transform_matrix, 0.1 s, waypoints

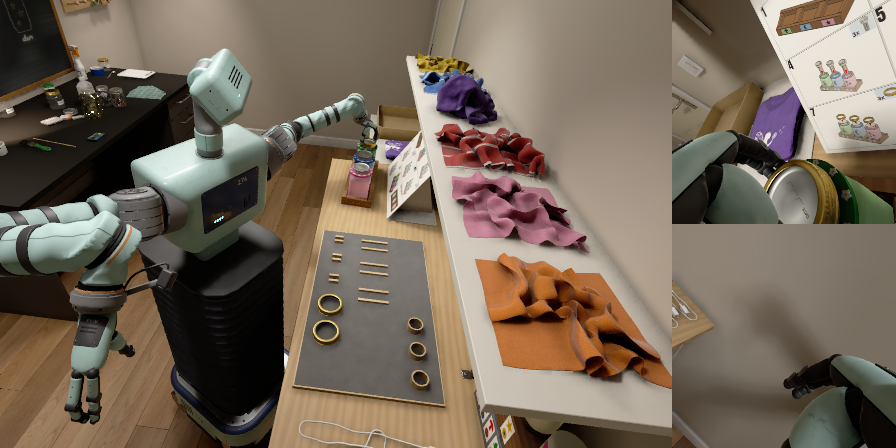R 358 -460 321, 0 0 -100, 50 -87 0, 81, tips 13 -10 103, 18 89 104, 3 90 105. L 34 818 153, -2 0 -100, -25 -97 0, 66, tips 14 -1 105, 17 -79 105, 3 -79 105. Base. Camera 759 -533 852, -42 67 -61, 81 58 7
right matrix: 0.866 0.500 0.000 0.358 0.500 -0.866 0.001 -0.460 0.000 -0.001 -1.000 0.321; gripper: 0.081; thumb: 0.013 -0.010 0.103; index: 0.018 0.089 0.104; middle: 0.003 0.090 0.105
left matrix: 0.967 -0.254 -0.016 0.034 -0.254 -0.967 0.001 0.818 -0.016 0.004 -1.000 0.153; gripper: 0.066; thumb: 0.014 -0.001 0.105; index: 0.017 -0.079 0.105; middle: 0.003 -0.079 0.105
base: 0.000 0.000 0.000

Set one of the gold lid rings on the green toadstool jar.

right matrix: 0.861 0.509 0.000 0.358 0.509 -0.861 0.003 -0.460 0.001 -0.002 -1.000 0.321
left matrix: 0.653 -0.758 -0.006 0.031 -0.758 -0.653 0.004 0.816 -0.008 0.002 -1.000 0.151; gripper: 0.051; thumb: 0.012 -0.026 0.103; index: 0.016 -0.060 0.105; middle: 0.004 -0.072 0.105
